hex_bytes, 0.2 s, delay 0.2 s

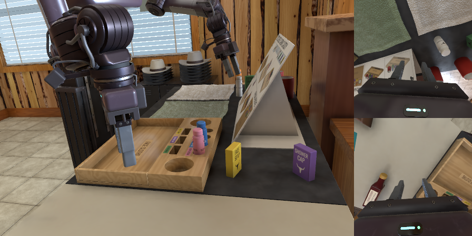R -109 208 447, 0 100 0, -34 0 94, 49. L 211 218 1128, 26 94 -22, 64 0 76, 45. Base. Camera 341, -3 33 95, 100 9 0

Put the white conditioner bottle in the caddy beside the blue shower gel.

7FD8037FE8008008008D38479398097ED8007A2967800800800
